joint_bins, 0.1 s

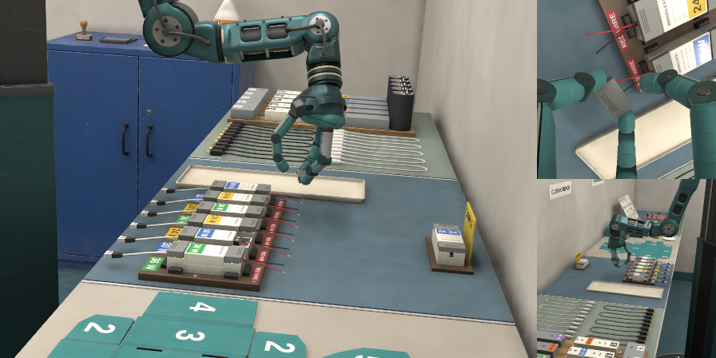R joints 33 11 88 -32 -90 -131, 329 -234 87, -23 15 -96, 0 99 15, 40, tips 0 -31 152, 20 11 150, -27 15 152. Torso joints 828. Base. Camera -401 -1351 462, 49 82 -28, 86 -50 5

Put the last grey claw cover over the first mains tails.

142 125 133 131 132 117 44 128 128 128 128 128 128 128 128 128 128 128 128 128
